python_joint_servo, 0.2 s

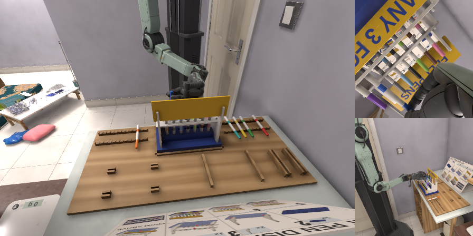R joints -105 -4 85 -106 -65 12, 212 468 192, 98 8 18, -9 99 6, 0, tips 19 45 149, 21 69 151, 8 54 78, -14 51 69. Torso joints 788. Base. Camera 453 913 489, -39 -68 -62, -86 51 -1
arm.servo_j([-1.826, -0.073, 1.485, -1.849, -1.140, 0.207])
arm.gripper.move(0.000)
arm.move_thumb(0.019, 0.045, 0.149)
arm.move_index(0.021, 0.069, 0.151)
arm.move_middle(0.008, 0.054, 0.078)
arm.move_ring(-0.014, 0.051, 0.069)
torso.move(0.788)
base.move(0.000, 0.000, 0.000)

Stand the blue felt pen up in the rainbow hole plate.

arm.servo_j([-1.826, -0.071, 1.473, -1.852, -1.142, 0.217])
arm.move_thumb(0.021, 0.052, 0.147)
arm.move_index(0.023, 0.061, 0.148)
arm.move_middle(0.008, 0.053, 0.078)
